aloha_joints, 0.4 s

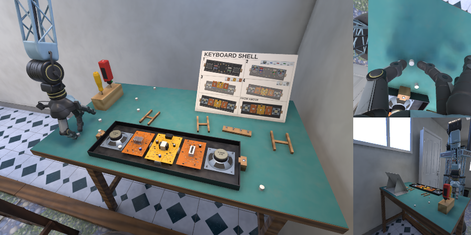R joints -32 79 8 117 28 -18 -21, 376 278 29, 0 0 -100, 89 46 0, 25, tips 0 -26 176, 30 124 157, 0 23 178, -30 125 157. Torso joints 910. Base. Camera 87 -413 523, 69 41 -60, 48 -88 -4
[-0.556, 1.371, 0.147, 2.045, 0.493, -0.312, -0.366, 0.17, 0.000, -0.026, 0.176, 0.030, 0.124, 0.157, 0.000, 0.023, 0.178, -0.030, 0.125, 0.157, 0.910, 0.000, 0.000, 0.000]

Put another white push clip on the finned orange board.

[-0.555, 1.382, 0.147, 2.037, 0.489, -0.314, -0.365, 0.06, 0.000, -0.017, 0.176, 0.030, 0.124, 0.157, 0.000, 0.014, 0.178, -0.030, 0.124, 0.157, 0.910, 0.000, 0.000, 0.000]
